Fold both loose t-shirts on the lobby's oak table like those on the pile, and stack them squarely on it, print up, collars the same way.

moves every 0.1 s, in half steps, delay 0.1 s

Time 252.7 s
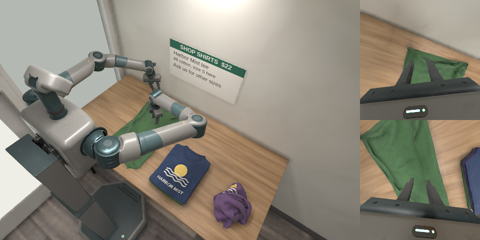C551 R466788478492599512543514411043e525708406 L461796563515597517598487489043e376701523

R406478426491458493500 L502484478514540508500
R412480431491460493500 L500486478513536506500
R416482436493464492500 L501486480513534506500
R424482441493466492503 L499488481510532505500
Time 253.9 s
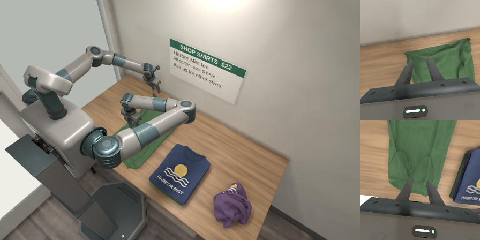C551 R433782453500600500582500442046e513704425 L463792557518595525582500443046e374694524

hold
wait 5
R500498496
hold
hold
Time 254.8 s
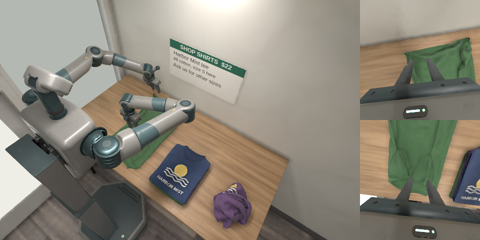C551 R433782453500600500582500443046e512704426 L463792557518595526582500443046e374694524

hold
hold
R494506500 L496502500
R490516502501498502500 L494510500499500503500
R482534503501496504500 L489524504498498505500
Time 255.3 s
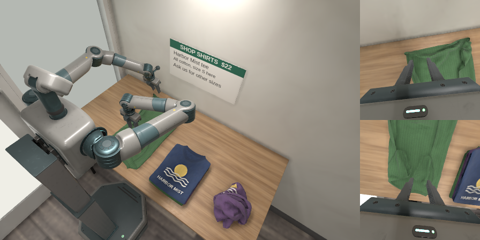C551 R433782452500600500582500443046e512704426 L463792557518595526582500443046e374694524

R474550505501492504500 L485536506497498508500
R469566508502490506500 L481546507497498510500
R461576510504488505500 L478554510495498510500
R457584510505488507500 L475562512496498512500
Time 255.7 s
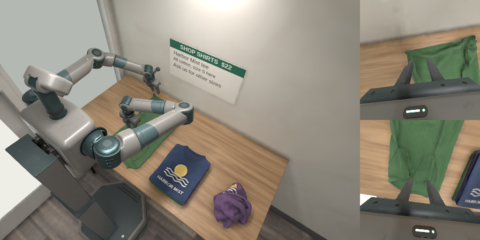C551 R430787453499600500584501445046e510710427 L461796558515596524582502443046e375697524

R455590511505488507500 L473566514496498512500
R453590511505488507500 L475566512496498512500
R457588510505488507500 L475564514496500512500
R459580509505488507500 L476558511496500512500
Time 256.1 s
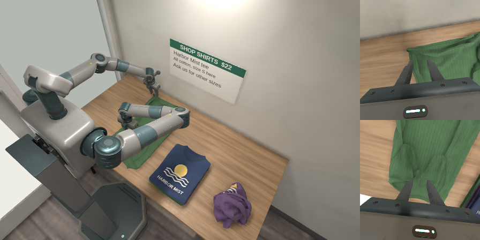C551 R423803456495600502587506451046e505721428 L457807560507597522583506444046e378705521

R464572507504490505500 L480552510497500510500
R472554506504492505500 L483538506498498507500
R481538505 L486528503498498505500
R488522502 L492514501
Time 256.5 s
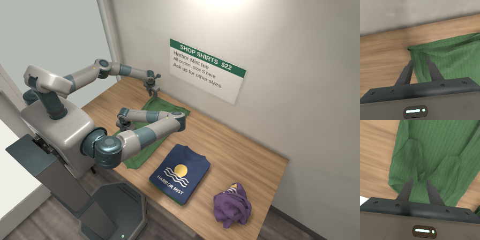C551 R417815457492600503590509457046e501730429 L454817562502598519583509444046e382712518

hold
hold
hold
hold
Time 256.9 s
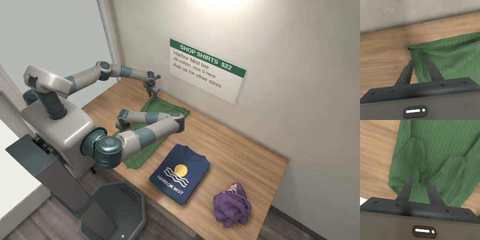C551 R416818458491599504590510458046e500732428 L453819563500598518583510445046e383714517

R504502500500502500495 L497502499
R508508505500506500491 L497506497
R514514510500510500500 L499516496
R515520511500512500500 L499522496
R514528510500510500500 L498528494
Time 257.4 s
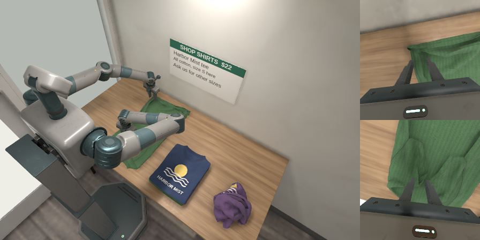C551 R417819458491599504589510456037e500732428 L453820563500598518583510445046e384715516

R511532507502508499500 L498528494
R506534504 L498524494
R503530501500504500500 L499518496
R500520500500502500500 L497510497
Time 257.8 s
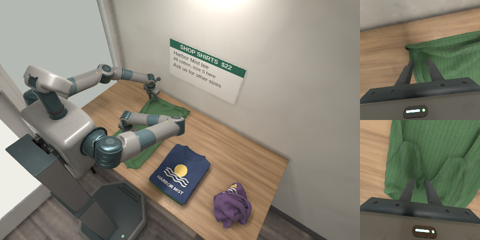C551 R419823460491599505587510452037e500735426 L453824562500598518583510445046e385719515

R500510500500502500496 L497504497500500500493
R498504501 L493500498
R494500502500500500490 L492498501500500500492
R493500503 L488498502
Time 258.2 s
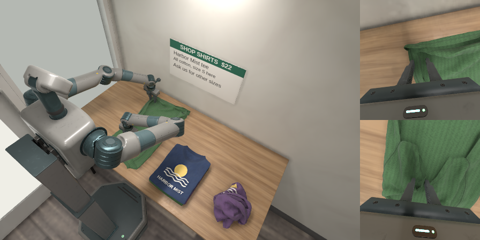C551 R419827461491599505586510450033e500737425 L453826563500598518583510445039e386720514

R493498503500500500497 L489498504502500499496
R492498501 L491498504
R492498501502500499495 L492496501500500500494
R492500501 L492496501
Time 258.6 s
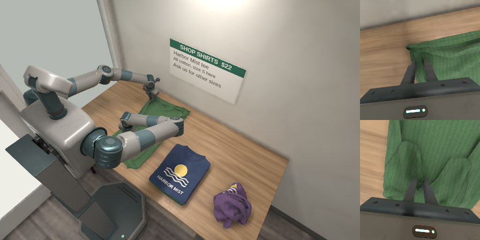C551 R418827461491599505586510450024e499737426 L451827564500598519583510445027e384720515

R494500500500500500496 L492496501500500500494
R494500500 L490498502
R494500502500500500496 L490498502500500500497
R493500503 L490498502
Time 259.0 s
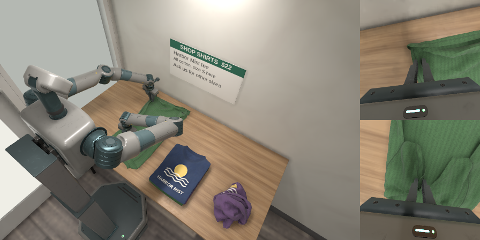C551 R417827462491599505586510450015e498737427 L451827564500598518583510445015e383720515

R494500502500500500494 L493498503500500500494
R494500500500500500494 L492498501500500500488
R496500500 L494498500
hold
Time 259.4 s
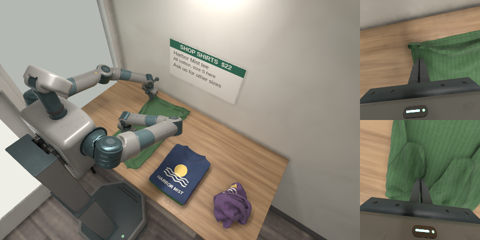C551 R416827462491599505586510450004e497737427 L449827565500598518583510445002e383720515

hold
R501492497499500498500 L499490496
R502482495499498498500 L502484495501500497500
R507464491499498496500 L507472491500502496500
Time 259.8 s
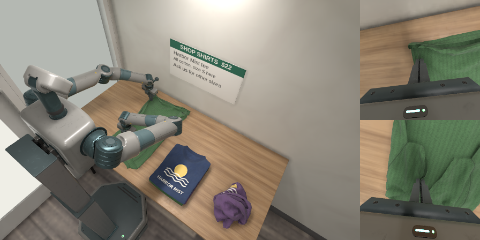C551 R416827462491600505586510450004e497737428 L449827565500598518583510445002e382720516

R511452489498496494500 L512462487498502494500
R512442487495496493500 L515456484497502493500
R514440486495496493500 L517454483496502491500
R513446489495496493500 L512460487
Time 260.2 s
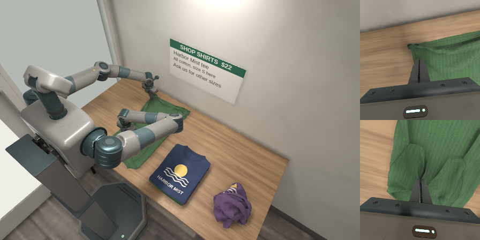C551 R417821461494600504587507452004e498733429 L451822564503598518582508444002e380716518

R509458490 L511468489498500494500
R506474493499498496500
hold
L500494496499500498500
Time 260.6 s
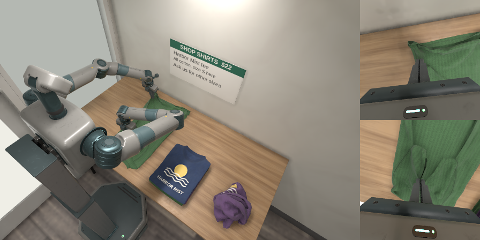C551 R419813460497600502588504453004e499728431 L453817562506598517582504444002e378713520

hold
hold
hold
hold
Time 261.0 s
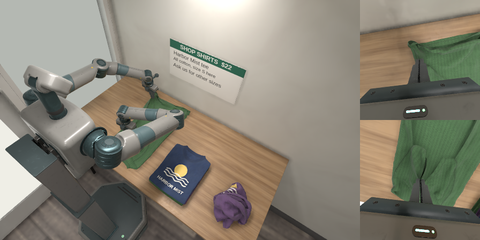C551 R419813460497600502588504453004e499727431 L453817562507598516582503444002e378713520

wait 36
R502486495 L502492495
R506474493501498502500 L508486493502500499500
R514452491501496504500 L518476487506500500500
R519436488502494506500 L525468482510500498500
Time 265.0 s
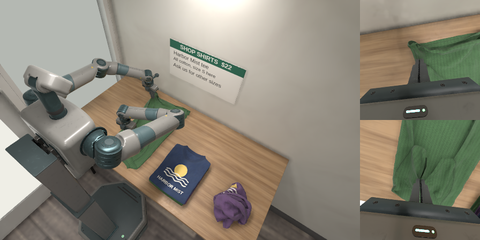C551 R420811460496600502589504454004e500727431 L454816562507598517583503444002e378712520

R526424484505494509500 L534462477512500498500
R529422481505494509500 L540460474512498498500
R531432480506492511500e558450457 L543466473512498498500
R533448479504492511500 L545472472513498500500e545482479
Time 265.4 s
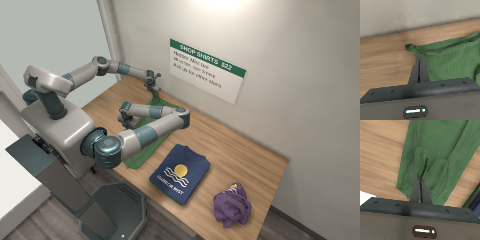C551 R423801458493600504590508456004e507720427 L458811560508597522583506444002e380708520

R534472477505492513500 L543484473513498500500
R536490476505492513500 L543496471515498501500
R538508475506492515500 L544506469515498501500
R539520473506490515500 L546512468515498501500
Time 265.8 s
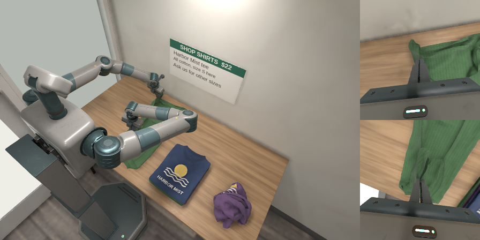C551 R429795455486599506591515461004e515715419 L466808556508595529583510446002e386705517

R541528474506492517500 L544516469515496501500
R539532473506492517500 L540520470515496501500
R537540473506494515500 L536524471513496501500
R534548472506494515500 L531530473511498500500
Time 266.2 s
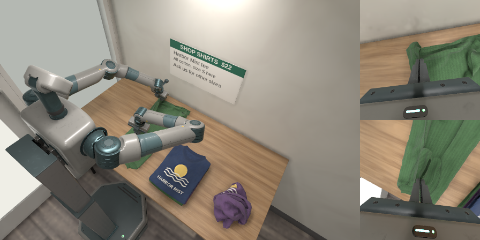C551 R436800450475597509590526466004e523717405 L474812550506592538584515448002e394707512

R533556475506494515500 L528534477511498500500
R529560476505494513500 L525538480510498498500
R525552480506496511500 L519534482508498499500
R520542484505498507500 L514526486
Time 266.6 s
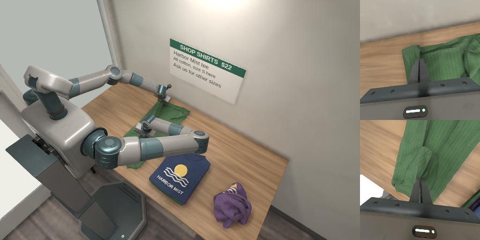C551 R442808446467594510589534470004e528722391 L479817547505590543585518450002e401713505

R511526489 L506514493504500499500
hold
R499504498501500502500 L497500499
L497498499500500500500
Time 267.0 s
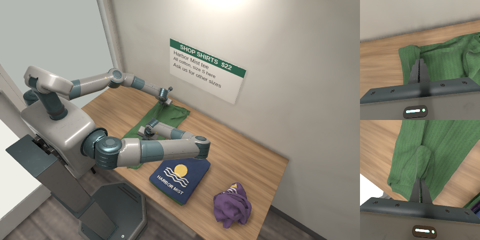C551 R444813445465593512588537471004e529724385 L481820546506589545585519451002e404716502

hold
L497498497
hold
hold
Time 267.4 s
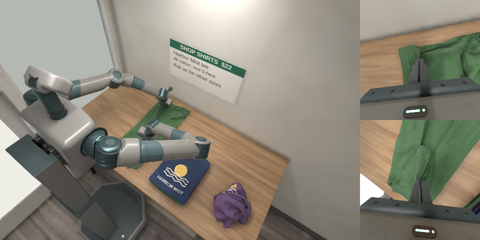C551 R444813445464593512588538471004e529724385 L481820546506589545585519451002e404716501

R494498500
hold
R494498500
hold
hold
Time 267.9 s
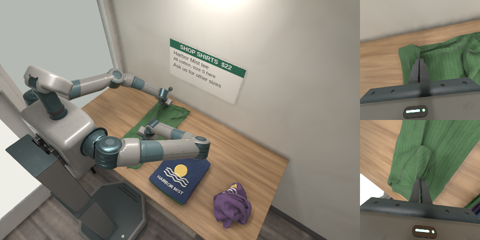C551 R444813445464593512588538471004e529725385 L480821546506589545585519451002e404716501

hold
R497508499 L497500499
R497520499e497504508 L497504499
R499536498e494512507 L499510496
R501544497e493518503 L500514496
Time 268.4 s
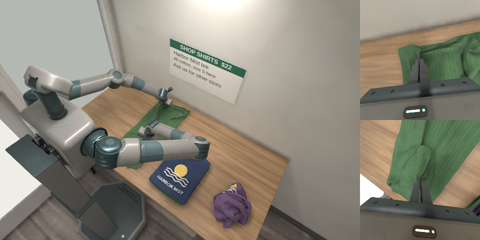C551 R444815445464593512588538471004e529725385 L481821546506589545585519451002e404717501

R503546497 L500514496
R500538496500500500508 L500512496500500500510
R501524497
hold
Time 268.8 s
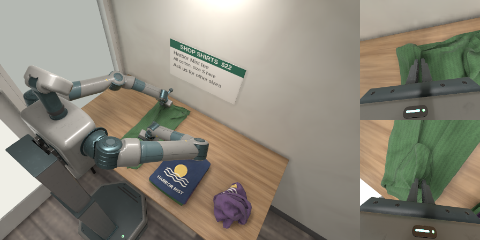C551 R444822444464593512588538471012e528728385 L481824545505589544585519451012e405719499

hold
hold
R497498499
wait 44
R497498499499500498512 L497496499500500500512
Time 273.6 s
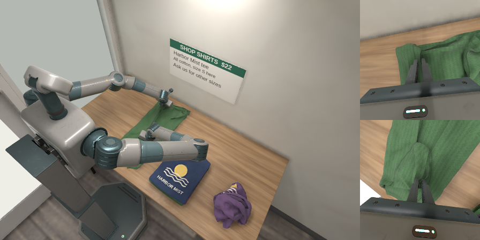C551 R444823444464593512588538471012e528729385 L481824545505589544585519451012e405720499

R497496499
R497492499499500498504 L497492497500500500506
R499480498 L497482497499500498500
R502466499500500496500 L497470497
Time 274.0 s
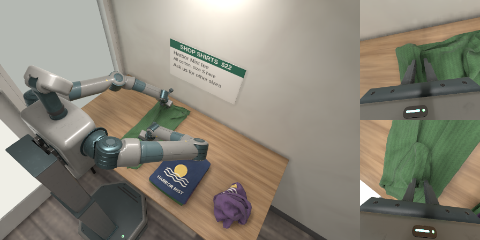C551 R445822444465593511588537471026e528729385 L482824545505589544585519451026e406720499

R504448499500502489500 L499454496498502494500
R506438498499504485503 L498444494495504493504
R506438500501506485500 L496442495495504491500
R507448502501506485500 L496448495493504492500
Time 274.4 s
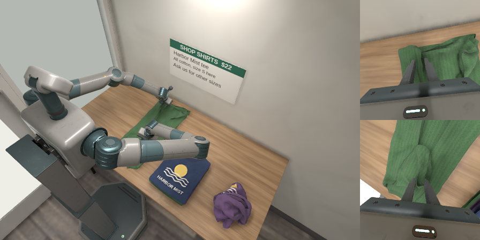C551 R446815444470595512590532470029e529725386 L482817545508590543585516450030e403714503

R510466503500506487500 L496462495493502494500
R511482507500506487500 L495474498493500494500
R515492511500504489500 L492482501493496494500
R520498518500504489503 L490486502492494495503
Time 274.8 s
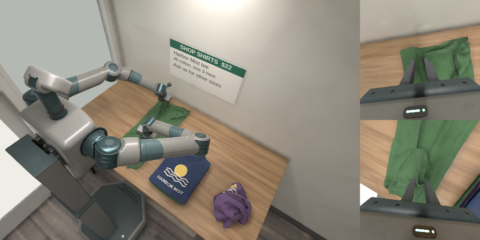C551 R448809445477596513591526467029e529722388 L482811544512591540585512448030e399708508

R524498525501506491500 L486488503492490495500
R527498531501506491500 L483488506490486495500
R530498536501508491500 L481488507489480493500
R534500540500508489500 L479488508487478494500
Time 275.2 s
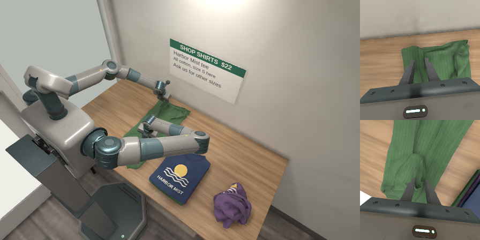C551 R452809449482597514591522465032e529721390 L480809545512592536588507453033e397707510

R538500545500508489500 L478488510487474494500
R542500550503506490503e495482526 L476488511485472495500
R544498554503506490500e495482526 L475490514485468493500
R549498556503508490500 L475490512485466493503
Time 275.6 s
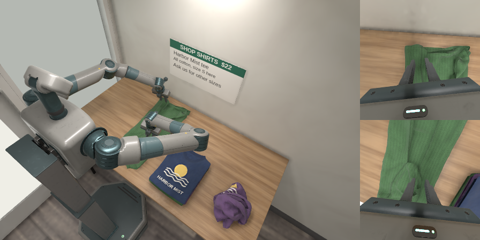C551 R458810456488598515590517461035e528719393 L477808547511594531594501466033e394706512

R550500558501508491500 L471492513484464491500
R551500562501508491500 L470492516486462490500
R553498566501508491500 L470490516485460489500
R553498568501508491500 L470492516485458489500
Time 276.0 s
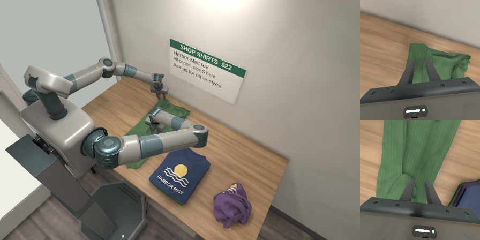C551 R466810466493599516589513457035e527717397 L473807549510596525599494486036e391707514

R553498568501508491503 L470492516485458489500
R554500569501508491500 L470492516485456489503
R556500569503508490500 L468492516487456488500
R556498569501508491500 L468492516486456486500
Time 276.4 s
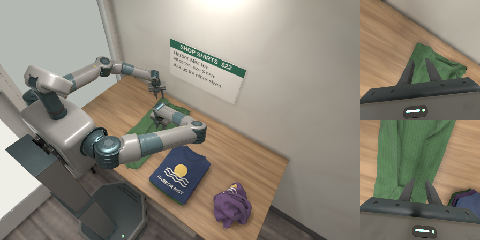C551 R475810477498599516588509453038e525715402 L469806552510598519599487510039e386707517

R553498568502508493500 L470492516488456485500
R553498568502508493500 L470494516488456485500
R551498566502506493500 L470494516490456485500
R552498564502506493503 L471494515492458484500
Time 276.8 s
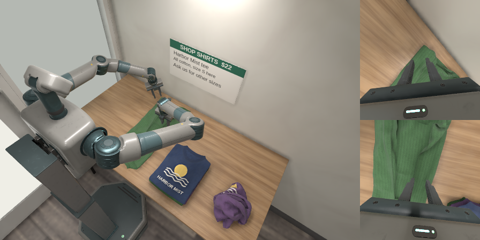C551 R484810488503599516586506450038e523715407 L464805555514598516592481535039e379707521

R549498563502506493500 L471494515492458486500e463496514
R548498559502506493500 L473494514494460485503
R545498556502506493500 L475494512494462485500
R543498552502506493500 L476496511495464487500
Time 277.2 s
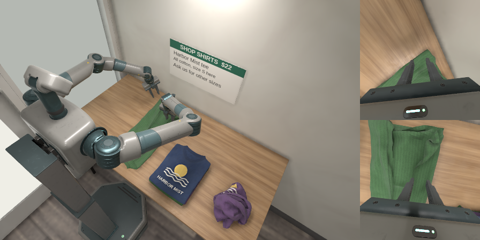C551 R492810499507598517585503447041e520714413 L460805557518597516580476556042e372706524

R539500547 L476496511495466487500
R536498544502504495503 L478496510498468488500
R532498539500504496500 L480496510498472488500
R527498537500504496500 L483496506498476490500
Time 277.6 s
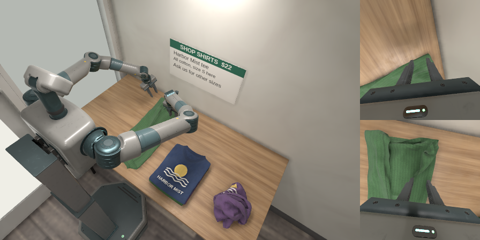C551 R499810507510598517583501445044e516715418 L457804560522596517566472570042e366705526

R524498529501504497500 L485496506499480492500
R517498523 L489496504500484494503
R515498516501502497500 L491496504499488496500
R511498511 L494496500499490498500
